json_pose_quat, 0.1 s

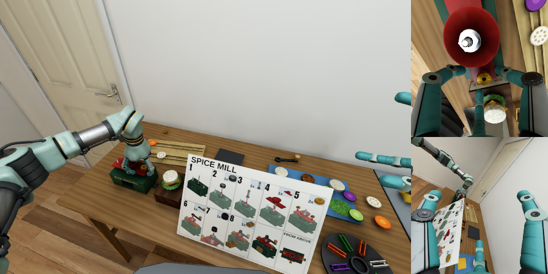R 361 -291 462, 44 90 -7, 90 -43 10, 142, tips 0 -82 147, 71 41 147, -71 41 147. L 558 294 119, 1 6 -100, 100 0 1, 60, tips 0 41 146, 32 -19 146, -31 -18 146. Base. Camera 111 6 669, 77 6 -63, 7 -100 0
{"right": {"position": [0.361, -0.291, 0.462], "rotation": [0.333, -0.601, -0.416, -0.595], "gripper": 0.142, "thumb": [0.000, -0.082, 0.147], "index": [0.071, 0.041, 0.147], "middle": [-0.071, 0.041, 0.147]}, "left": {"position": [0.558, 0.294, 0.119], "rotation": [0.016, -0.707, -0.707, -0.024], "gripper": 0.060, "thumb": [0.000, 0.041, 0.146], "index": [0.032, -0.019, 0.146], "middle": [-0.031, -0.018, 0.146]}, "base": [0.000, 0.000, 0.000]}

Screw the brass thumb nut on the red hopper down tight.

{"left": {"position": [0.553, 0.295, 0.119], "rotation": [0.028, -0.760, -0.648, -0.037], "gripper": 0.062, "thumb": [0.000, 0.040, 0.146], "index": [0.034, -0.020, 0.146], "middle": [-0.034, -0.020, 0.146]}}
